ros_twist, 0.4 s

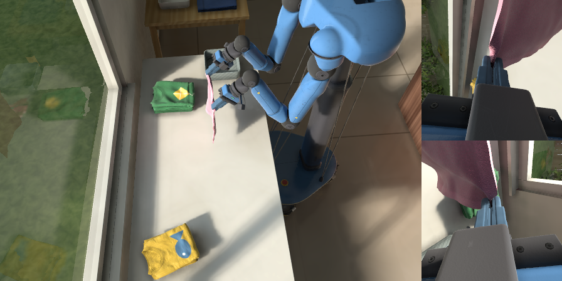R 504 -79 341, 72 1 -69, 69 0 72, 4. L 504 140 342, 72 0 -70, -70 -1 -72, 5. Base. Camera 602 1234 1676, -3 -56 -83, -99 13 -5

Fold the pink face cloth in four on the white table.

right_twist: {linear: {x: 0.020, y: 0.007, z: -0.070}, angular: {x: -0.01, y: 0.11, z: -0.01}}
right_gripper: {position: 0.000}
left_twist: {linear: {x: 0.020, y: 0.008, z: -0.069}, angular: {x: 0.00, y: 0.12, z: 0.00}}
left_gripper: {position: 0.007}
cmd_vel: {linear: {x: 0.000, y: 0.000}, angular: {z: 0.000}}
